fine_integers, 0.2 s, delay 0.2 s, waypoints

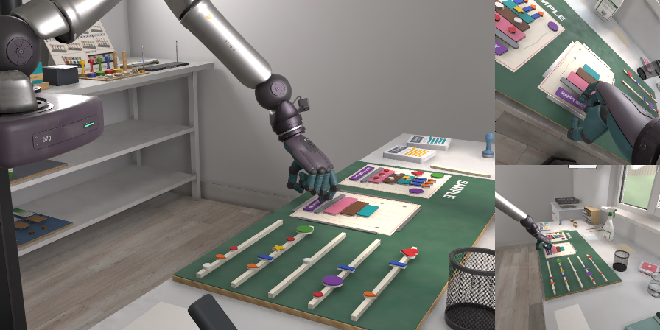R 508 357 773, -16 3 -99, 97 -17 -16, 20, tips 17 24 107, 16 75 111, 7 43 74, -10 40 66, -21 39 59. Camera 870 -883 1216, -36 89 -28, 93 37 -1
50768,35683,77264,-23026,-19436,1598,2025,1658,2408,10680,1587,7535,11074,653,4331,7387,-964,4031,6561,-2139,3877,5923

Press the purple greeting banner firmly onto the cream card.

50548,35713,76165,-22977,-19403,1620,1760,1754,2349,10667,1653,6962,10853,572,4356,7338,-964,4030,6566,-2121,3880,5933
